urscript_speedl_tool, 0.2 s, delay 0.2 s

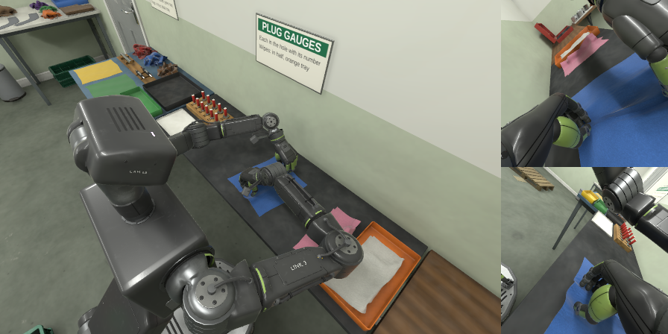R -18 773 550, -3 100 2, -64 -3 77, 29, tips 15 25 124, 21 69 126, 4 69 125, -12 70 121, -27 71 109. L 129 780 661, 2 100 -2, -64 3 77, 0, tips 16 -46 121, 21 -59 125, 4 -58 124, -13 -55 122, -27 -56 109. Base. Camera 794, -1 75 66, 100 1 0

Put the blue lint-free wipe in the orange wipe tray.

speedl(in_tool([0.004, -0.001, 0.009, 0.00, 0.00, 0.00]), a=5) # right
rq_move(175) # right
set_thumb([0.000, 0.000, 0.000]) # right
set_index([0.000, 0.000, 0.000]) # right
set_middle([0.000, 0.000, 0.000]) # right
set_ring([0.000, 0.000, 0.000]) # right
set_little([0.000, 0.000, 0.000]) # right
speedl(in_tool([0.000, 0.000, 0.000, 0.00, 0.00, 0.00]), a=5) # left
rq_move(255) # left
set_thumb([0.000, 0.000, 0.000]) # left
set_index([0.000, 0.000, 0.000]) # left
set_middle([0.000, 0.000, 0.000]) # left
set_ring([0.000, 0.000, 0.000]) # left
set_little([0.000, 0.000, 0.000]) # left
set_base([0.000, 0.000, 0.00])
